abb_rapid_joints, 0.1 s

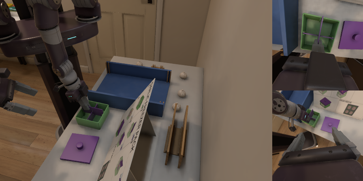R joints 22 46 1 124 67 46 16, 391 -166 245, 10 67 -73, 98 -19 -4, 94. L joints -42 53 29 100 76 -18 9, 345 23 73, 22 20 -96, 68 -73 0, 2. Torso joints 853. Base. Camera 1029 -83 751, -65 36 -67, 49 87 -2
T_ROB_R: MoveAbsJ [22.4,45.9,0.7,124.0,67.2,45.9,15.9], vmax, fine, tool0;
T_ROB_R: g_MoveTo 94.0;
T_ROB_L: MoveAbsJ [-41.7,53.3,28.7,100.2,76.5,-17.6,8.8], vmax, fine, tool0;
T_ROB_L: g_MoveTo 1.8;
Set_torso [853.1];
Set_base [0.0,0.0,0.0];

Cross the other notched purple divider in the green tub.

T_ROB_L: MoveAbsJ [-41.7,55.3,30.6,96.9,74.2,-17.7,11.0], vmax, fine, tool0;
T_ROB_L: g_MoveTo 0.1;
Set_base [0.1,0.2,0.0];
